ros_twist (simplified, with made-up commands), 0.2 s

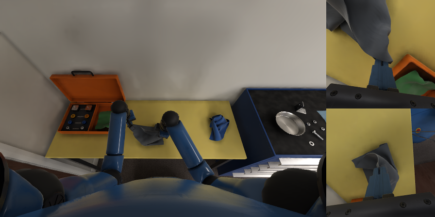R 402 10 143, 10 19 -98, -99 12 -7, 2. L 482 209 115, 12 -1 -99, -39 92 -6, 3. Base. Head 0 57. Camera 100 0 887, 54 0 -84, 0 -100 0

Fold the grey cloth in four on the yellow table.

right_twist: {linear: {x: 0.010, y: -0.037, z: 0.063}, angular: {x: 0.04, y: -0.15, z: 0.07}}
right_gripper: {position: 0.000}
left_twist: {linear: {x: -0.028, y: 0.013, z: 0.088}, angular: {x: -0.08, y: -0.13, z: 0.58}}
left_gripper: {position: 0.006}
cmd_vel: {linear: {x: 0.000, y: 0.000}, angular: {z: 0.00}}
head: {pan: 0.00, tilt: 0.00}
